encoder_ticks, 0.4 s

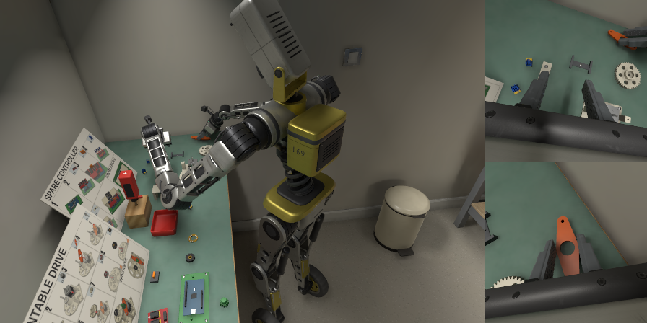R joints 52 17 -64 61 -135 39 10, 644 -48 23, 60 37 -71, 53 -85 0, 33. L joints 33 34 -20 96 -127 73 -13, 571 214 137, 55 -39 -74, -58 -82 0, 52. Torso joints 483. Base. Camera -508 727 902, 58 -53 -61, -71 -70 -6
2644,2236,1322,2743,516,2491,2162,33,2420,2435,1817,3136,602,2873,1903,52,483,0,0,2048

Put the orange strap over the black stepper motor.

2641,2257,1317,2924,459,2598,2249,23,2420,2435,1817,3136,602,2873,1903,52,483,0,0,2048
